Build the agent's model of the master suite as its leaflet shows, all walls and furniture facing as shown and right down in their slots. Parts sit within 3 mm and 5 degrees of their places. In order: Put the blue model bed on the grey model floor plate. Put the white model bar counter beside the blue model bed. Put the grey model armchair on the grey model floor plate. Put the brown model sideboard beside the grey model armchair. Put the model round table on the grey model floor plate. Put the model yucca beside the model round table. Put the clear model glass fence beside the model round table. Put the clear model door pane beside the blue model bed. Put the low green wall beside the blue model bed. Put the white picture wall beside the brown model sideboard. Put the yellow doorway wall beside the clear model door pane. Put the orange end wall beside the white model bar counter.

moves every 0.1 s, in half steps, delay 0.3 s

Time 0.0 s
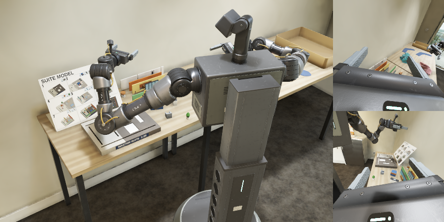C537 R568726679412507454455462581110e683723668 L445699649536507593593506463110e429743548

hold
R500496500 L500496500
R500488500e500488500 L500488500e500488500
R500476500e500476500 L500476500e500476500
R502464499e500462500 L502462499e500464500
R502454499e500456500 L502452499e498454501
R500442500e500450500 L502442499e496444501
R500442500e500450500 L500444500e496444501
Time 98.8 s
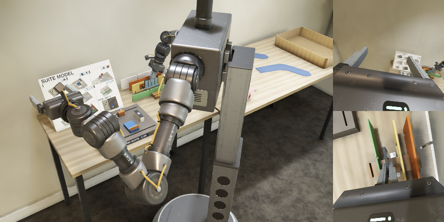C537 R473782704464591477446500584005e550699697 L400653476435507576576506564110e481697414

R442482380499546501500
R438496376499550501500
R439498377499552499500e434580442
R441500376499554499500e409566446
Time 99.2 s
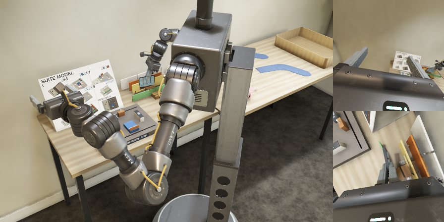C537 R465771687460591487468500595005e554700696 L400653476435507576576506564110e481697414

R443500381500554500500e388538462
R450500397500548500500e383514473
R460498415500540500500e383502473
R465500422499536499500e374486473
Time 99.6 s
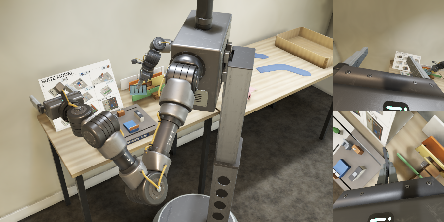C537 R454771662458591501504500600005e542714686 L400653476435507576576506564110e481697414

R467500428499532499500e359454486
R470500436500528500500e350424494
R475500443499526499500e349406487
R479502448499526499500e354406468
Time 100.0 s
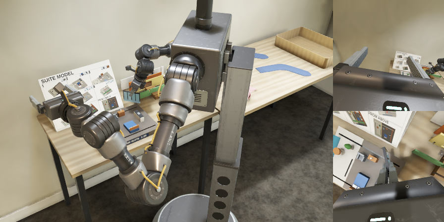C537 R446771644459590513530500595005e519715681 L400653476435507576576506564110e481697414

R475500438500530497500e344404432
R466502415500538497500e333404381
R455500395500544497500e340410340
R452504384501544499500e368426320
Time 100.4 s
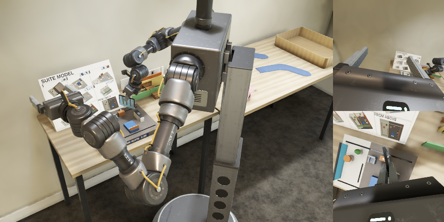C537 R440771633461590520547501588005e491699677 L400653476435507576576506564110e481697414

R455510387501540499500e408444323
R460524401500536500500e443468342
R469534424499532499500e472492373
R482542451497524500500e493516414
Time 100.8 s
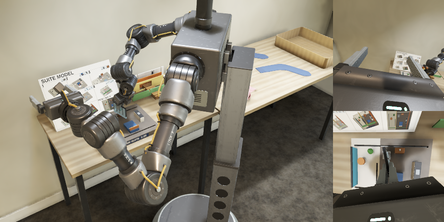C537 R432772613469590530569500572005e461682650 L400653476435507576576506564110e481697414

R490542470499514501500
R496538487499506501500
R497528494
R499516499
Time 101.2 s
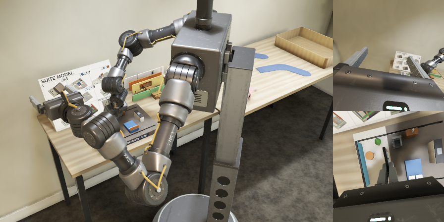C537 R426778599476590535582500557005e454679623 L400653476435507576576506564110e481697414

R501508499500500500500
hold
hold
hold
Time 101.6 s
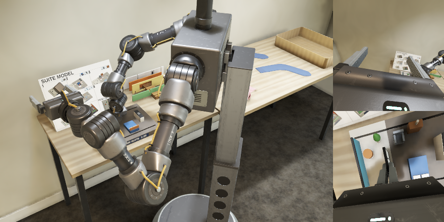C537 R425783598476590535583500556005e456684620 L400653476435507576576506564110e481697414

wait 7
R500500503496500496500
R500502503493502493500
R497504503
R499506501496500499500
R500508500
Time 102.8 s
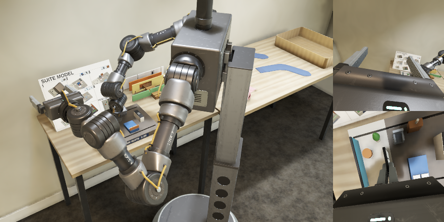C537 R426784598478591534583500556005e456684620 L400653476435507576576506564110e481697414

R500508500
R499508501
R499504504
R500504503501500501500
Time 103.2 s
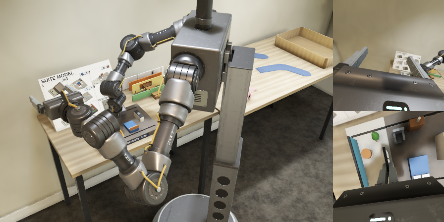C537 R425785598479593532583500555005e456684622 L400653476435507576576506564110e481697414

R501506501
R501510499506500503500
R501510499506500503500
R501510499506500503500
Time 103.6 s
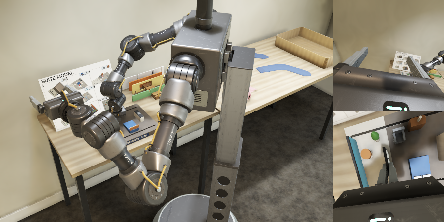C537 R425786599479592532583500555005e456685622 L400653476435507576576506564110e481697414

R500510500
R501508499501500501500
hold
hold
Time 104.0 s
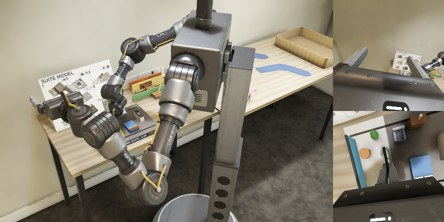C537 R425788598477591535583500555005e457687619 L400653476435507576576506564110e481697414

hold
R500506500500500500510
hold
hold
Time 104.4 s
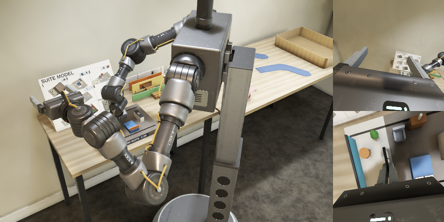C537 R425788598476590536583500555005e457687618 L400653476435507576576506564110e481697414

hold
hold
hold
hold
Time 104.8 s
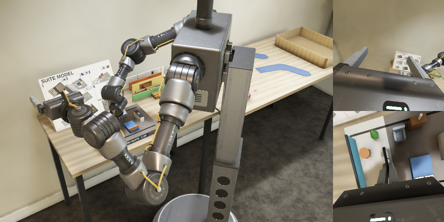C537 R425788598476590536583500555005e457687618 L400653476435507576576506564110e481697414

hold
hold
hold
hold
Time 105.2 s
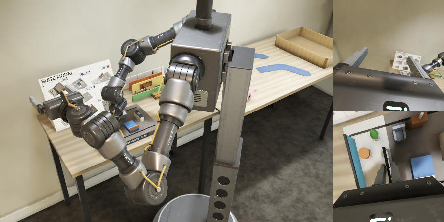C537 R425789598476590536583500555015e457688618 L400653476435507576576506564110e481697414

R500480500
R501458501
R500430503499496499500e480448520
R503416508499492499500e475424525
R521424541500480500500e482422561
